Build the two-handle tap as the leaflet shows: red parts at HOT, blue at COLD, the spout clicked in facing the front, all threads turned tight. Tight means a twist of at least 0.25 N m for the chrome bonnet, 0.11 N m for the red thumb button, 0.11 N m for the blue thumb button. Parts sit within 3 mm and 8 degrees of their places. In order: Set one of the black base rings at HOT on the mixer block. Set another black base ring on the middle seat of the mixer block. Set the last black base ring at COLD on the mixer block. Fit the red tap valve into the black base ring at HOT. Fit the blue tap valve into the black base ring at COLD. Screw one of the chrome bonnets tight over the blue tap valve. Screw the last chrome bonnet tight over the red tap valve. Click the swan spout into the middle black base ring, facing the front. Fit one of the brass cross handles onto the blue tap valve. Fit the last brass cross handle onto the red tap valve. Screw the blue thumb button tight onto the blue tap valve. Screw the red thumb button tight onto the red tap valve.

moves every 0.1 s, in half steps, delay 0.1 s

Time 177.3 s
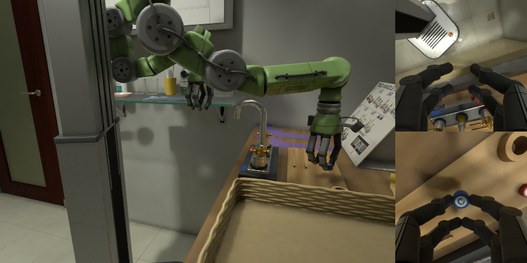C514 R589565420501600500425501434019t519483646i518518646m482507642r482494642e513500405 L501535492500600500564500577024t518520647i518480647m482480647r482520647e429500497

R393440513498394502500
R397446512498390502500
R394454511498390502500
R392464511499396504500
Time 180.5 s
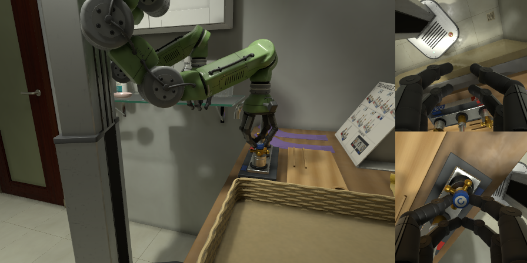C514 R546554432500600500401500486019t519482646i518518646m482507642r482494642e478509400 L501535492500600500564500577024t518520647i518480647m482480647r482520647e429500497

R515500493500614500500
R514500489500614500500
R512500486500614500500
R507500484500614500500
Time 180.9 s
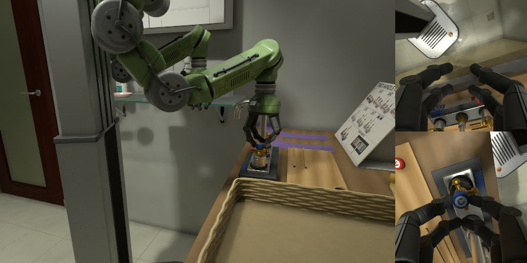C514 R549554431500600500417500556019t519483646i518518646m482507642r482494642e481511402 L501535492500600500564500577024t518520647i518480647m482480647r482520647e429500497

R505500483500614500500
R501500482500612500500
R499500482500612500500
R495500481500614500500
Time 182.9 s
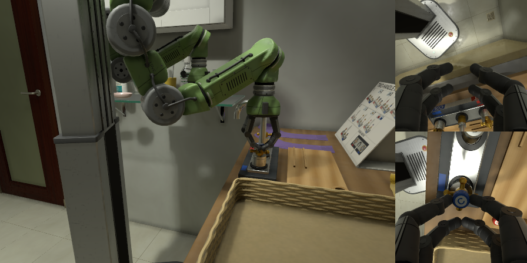C514 R546554422500600500600500492022t519481646i518520647m482507643r482493643e478519399 L501535492500600500564500577024t518520647i518480647m482480647r482520647e429500497

R515500503500396500500t500497500i500502500m500503500r500497500
R516498507500388500500t500496500i500504500m500509502r500490502
R514498510500386500500i500502500m500511503r500489503
R508498513500386500500m500510503r500490503
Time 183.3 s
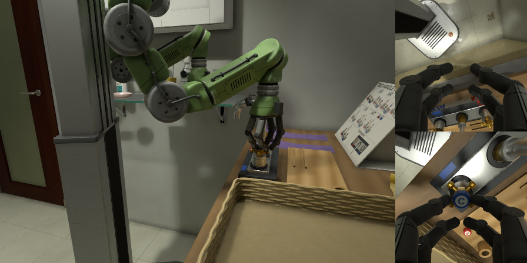C514 R549554423499600499581501559028t519478646i518522647m482512643r482488643e481517400 L501535492500600500564500577024t518520647i518480647m482480647r482520647e429500497

R507498515500386500500m500507502r500493502
R503498518502386500500
R499500518502386500500
R497498517500388500500
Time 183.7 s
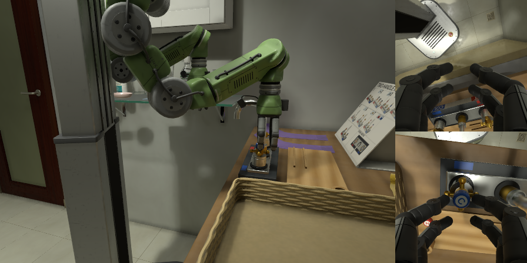C514 R551554427500600500510501600031t519477646i518524647m482522646r482478646e482514401 L501535492500600500564500577024t518520647i518480647m482480647r482520647e429500497

R493498516500388500500t499500500
R488498514500386500500
R486500513502386500500
R485500509502388498500m500501500
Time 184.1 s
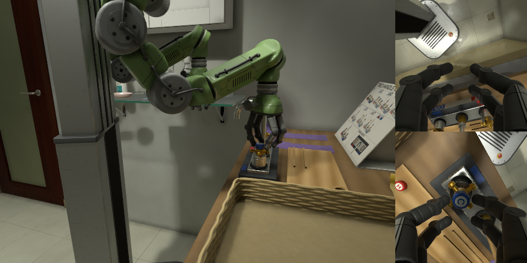C514 R550554430500600499433500574031t518477646i518524647m482522646r482477646e481512402 L501535492500600500564500577024t518520647i518480647m482480647r482520647e429500497

R483500505500388498500
R480498502500388500500
R480498500500388500500
R483498495500386500500
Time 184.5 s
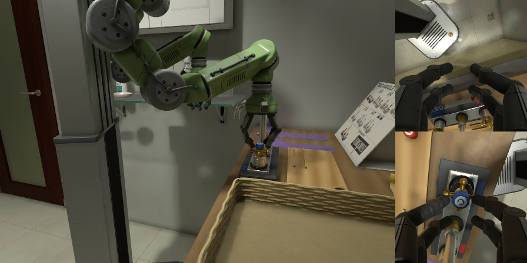C514 R546554432500600500400500500031t518477646i518524647m482523646r482477646e478510401 L501535492500600500564500577024t518520647i518480647m482480647r482520647e429500497

R482500493500386500500
R486500488500386500500
R487500486500386500500
R491500483500388500500
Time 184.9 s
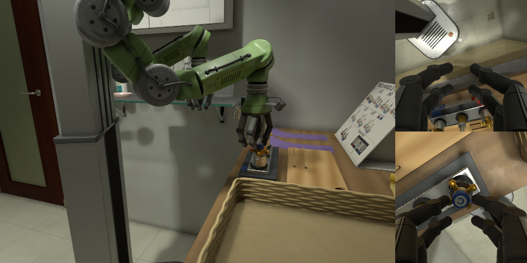C514 R543554430500600500434501425031t518477646i518524647m482523646r482477646e474507399 L501535492500600500564500577024t518520647i518480647m482480647r482520647e429500497

R493500483500388500500
R497498482500386500500
R501498482500388500500
R503500485500406500500
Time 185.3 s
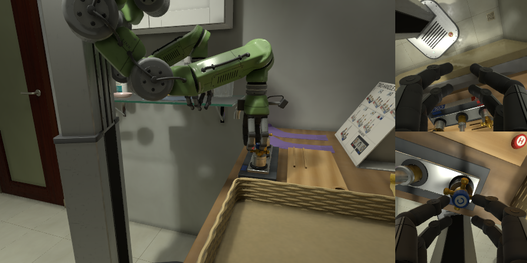C514 R542554427500600501511501401031t518477646i518524647m482523646r482477646e472503398 L501535492500600500564500577024t518520647i518480647m482480647r482520647e429500497

R504500489500428500500
R503500493500458500500
R502498498500484500500
hold
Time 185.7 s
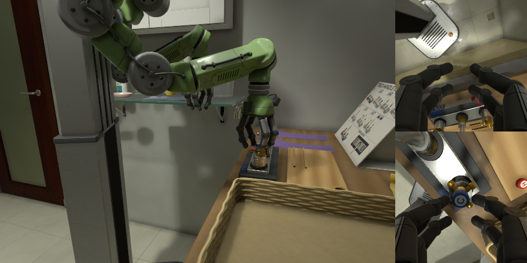C514 R543554424500600500559501419031t518477646i518524647m482523646r482477646e471501397 L501535492500600500564500577024t518520647i518480647m482480647r482520647e429500497

hold
R498500500500508498500t500502500i500496499m500498500r500502500
R498500502500518498500t500508500i500494499m500493500r500507500
R497500505500540500500t500510500i500495500m500490500r500509500
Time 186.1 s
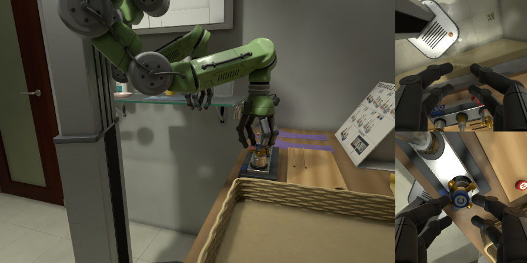C514 R543554424500600500560500420030t518477646i518523647m482523646r482478646e471501397 L501535492500600500564500577024t518520647i518480647m482480647r482520647e429500497

R495498509500564500500t500505500i500496500m500496500r500504500
R496498513500590500500t500499499i500501500m500496500r500504500
R497500517500608500500t501505498i500495498m500497499r500503499
R501500518500616500500t501510497i500489496m500491497r500509497
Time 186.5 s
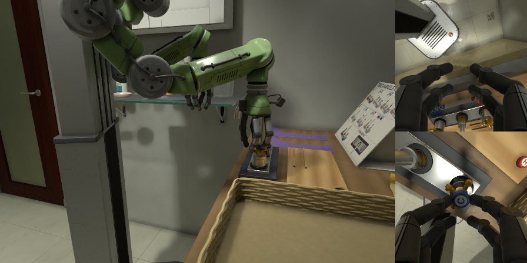C514 R542554426500600500519500402022t518481647i518520647m482516646r482485646e472503397 L501535492500600500564500577024t518520647i518480647m482480647r482520647e429500497

R505500517500620500500t500514495i500483494m500486494r500514494
R509500515500622500500i500483494
R510500512500620500500
R514500510500620500500
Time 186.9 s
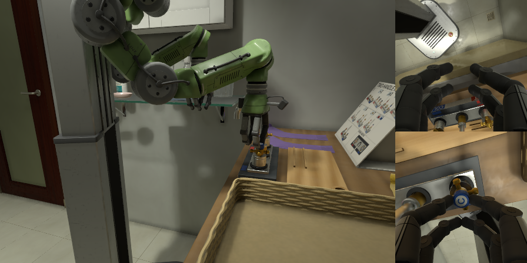C514 R543554430500600500438500422019t518483646i518518646m482506643r482494643e474507399 L501535492500600500564500577024t518520647i518480647m482480647r482520647e429500497

R515500505500620500500
R516500501500620500500
R516500499500620500500
R515500495500620500500
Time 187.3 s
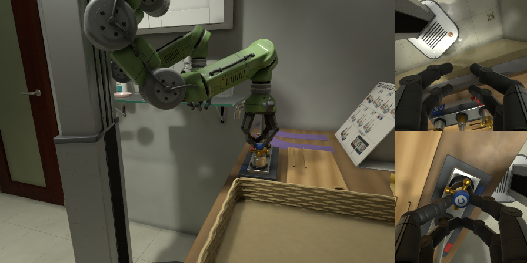C514 R547554432500600500400500499019t518483646i518518646m482506643r482494643e479510401 L501535492500600500564500577024t518520647i518480647m482480647r482520647e429500497

R515500491500620500500
R512500488502620500500
R509500484500620500500
R505500483500620500500
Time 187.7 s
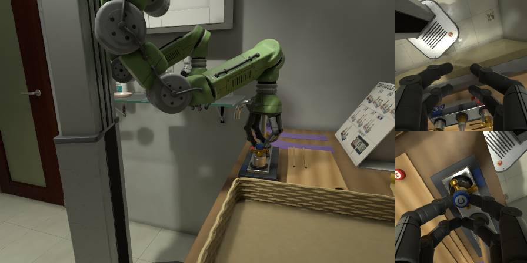C514 R550554430500600500428500569019t518483646i518518646m482506643r482494643e482512402 L501535492500600500564500577024t518520647i518480647m482480647r482520647e429500497

R503500483500618500500
R497500482500618500500
R495500483500620500500
R491500483500620500500
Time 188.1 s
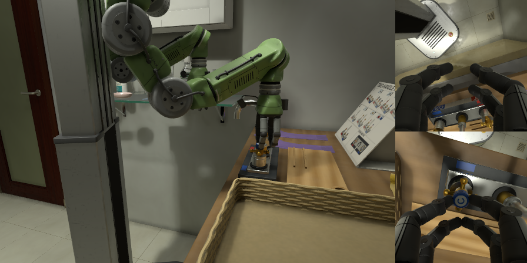C514 R551554426500600500518500598019t518483646i518518646m482506643r482494643e482515401 L501535491500600500564500577024t518520647i518480647m482480647r482520647e429500497

R487500486500620500500
R484500489500620500500
R482500493498620500500
R481502497498620500500
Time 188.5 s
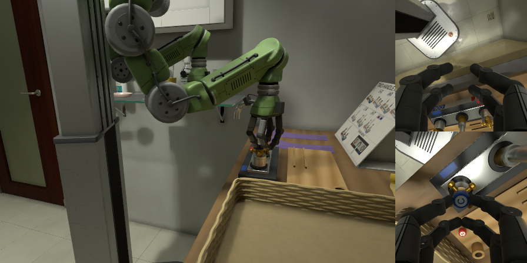C514 R549554423500600501588500548019t518483646i518518646m482506643r482494643e480518400 L501535492500600500564500577024t518520647i518480647m482480647r482520647e429500497

R482500499500616500500
R484500503500600500500
R489500504500576500500
R494500501500544500500
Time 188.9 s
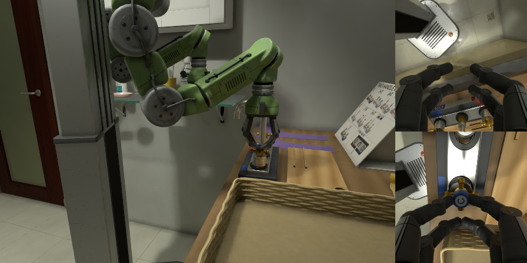C514 R545554423500600500595500469019t518483646i518518646m482506643r482494643e477520399 L501535492500600500564500577024t518520647i518480647m482480647r482520647e429500497

R498502500500516500500
hold
hold
R502500498500494500500t500509497i500488496m500496498r500504498
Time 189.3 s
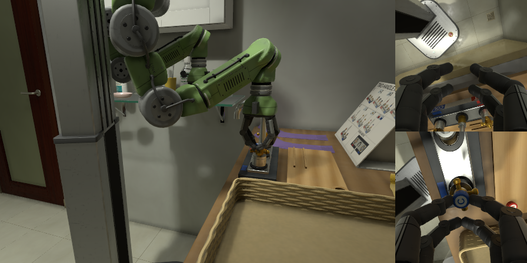C514 R544554423500600500587500450019t518483646i518518646m482506643r482494643e477520399 L501535492500600500564500577024t518520647i518480647m482480647r482520647e429500497

R504500497498484500500t500503499i500496499m500499499r500501499
R506500497498462500500t500499500i500501500m500501500r500499500
R509500496500438500500i500502500m500501500r500499500
R513500496500410500500t500499500i500502500m500502500r500498500
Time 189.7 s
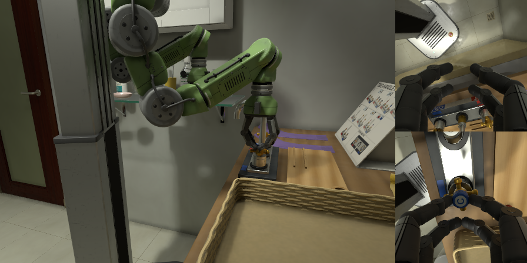C514 R545554423500600500593500463021t518481647i518519646m482507643r482493643e477519399 L501535492500600500564500577024t518520647i518480647m482480647r482520647e429500497

R516500499500390500500t500498500i500502500m500502500r500498500
R517500503500382500500t500495499i500505500m500508501r500492501
R515500505500382500500i500503500m500511502r500488502
R514498510500382500500t500498500m500511503r500489503
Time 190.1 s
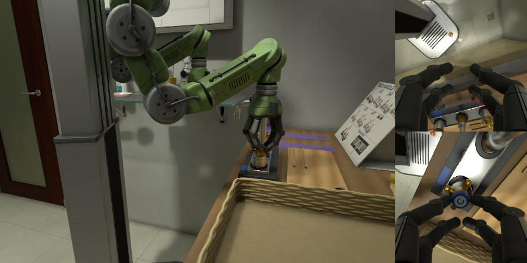C514 R548554423500600500593500536027t518478647i518522646m482511643r482490643e480518400 L501535492500600500564500577024t518520647i518480647m482480647r482520647e429500497

R511498514500380500500m500508502r500492502
R507498515500380500500
R503498518502382500500m500503501r500497501
R501498518502382500500
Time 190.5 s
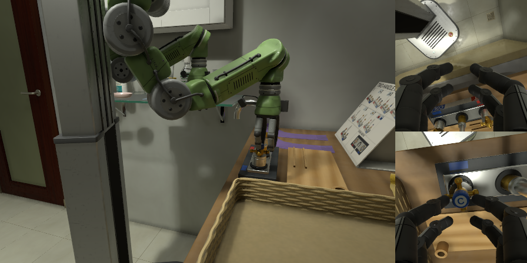C514 R551554426500600499531501595031t518476647i518523646m482522646r482479646e482515401 L501535492500600500564500577024t518520647i518480647m482480647r482520647e429500497

R497500517500382500500
R491498516500380498500
R488498514500380498500
R486498513500382500500
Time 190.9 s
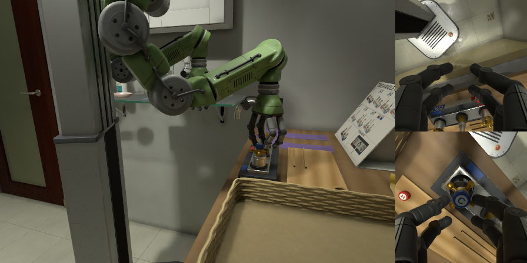C514 R551554429500600500447500585031t518476647i518523646m482523646r482477647e482513402 L501535492500600500564500577024t518520647i518480647m482480647r482520647e429500497

R481500509500382500500
R481500505500380500500
R480498500500380500500
R481498495500382500500
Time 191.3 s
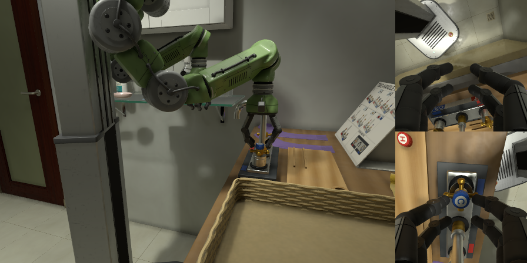C514 R547554432500600500401500513031t518476647i518523646m482523646r482477647e479510401 L501535492500600500564500577024t518520647i518480647m482480647r482520647e429500497

R481500493500382500500
R482500491500380502500
R485500486500380500500
R491498483500380500500
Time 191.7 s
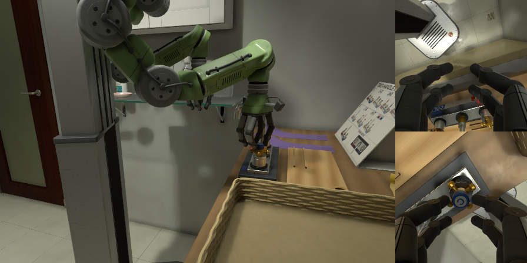C514 R543554430500600500427500432031t518476647i518523646m482523646r482477647e475507399 L501535492500600500564500577024t518520647i518480647m482480647r482520647e429500497

R495498481500382500500
R497500482500382500500
R499500482500384500500
R503498485500400500500
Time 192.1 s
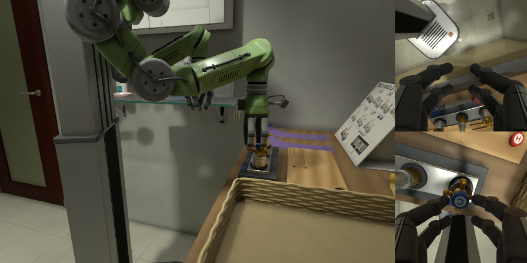C514 R542554427500600500506500400031t518476647i518523646m482523646r482477647e472504398 L501535492500600500564500577024t518520647i518480647m482480647r482520647e429500497

R504500487500424500500
R503500493500456500500
hold
hold
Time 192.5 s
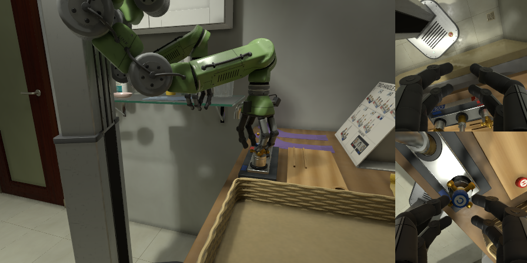C514 R543554424500600500559500419031t518476647i518523646m482523646r482477647e472501397 L501535492500600500564500577024t518520647i518480647m482480647r482520647e429500497

hold
R496500503500508500500t500506500i500495500m500495500r500505500
R496500503500518500500t500511500i500490500m500490500r500510500
R495498505500538500500t500503499i500495499m500495499r500505499
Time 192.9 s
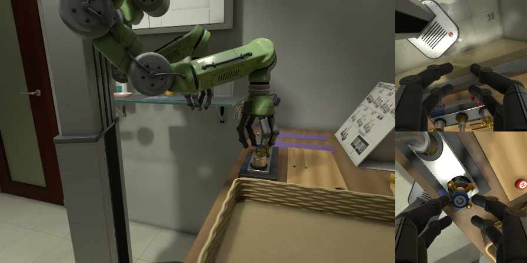C514 R543554424500600500558500419029t518478647i518523646m482522647r482478647e472501397 L501535492500600500564500577024t518520647i518480647m482480647r482520647e429500497

R495498509500562500500t500506497i500491496m500491496r500510496
R496500513500590500500t501510495i500485494m500487494r500513494
R497500517500608500500t501511496
R501498518500616500500t500511496i500485494m500492497r500508497
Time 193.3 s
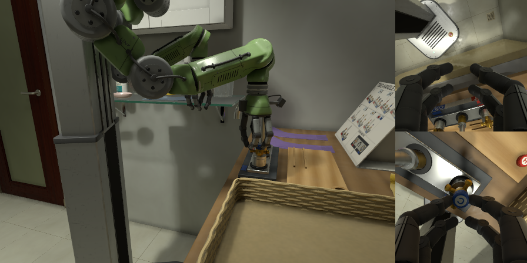C514 R542554426500600500518500402020t518482646i518518646m482511643r482490643e472503398 L501535492500600500564500577024t518520647i518480647m482480647r482520647e429500497

R505498517500618500500i500485495
R509498517500620498500m500496499r500504499
R513500514500620498500
R514500510500620500500
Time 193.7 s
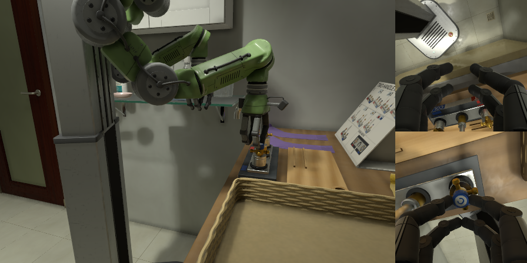C514 R543554430500600500437500423019t518482646i518518646m482507642r482494642e474507399 L501535492500600500564500577024t518520647i518480647m482480647r482520647e429500497

R516498507502620500500
R517500503500620500500
R516500499500618500500
R515500493500618500500
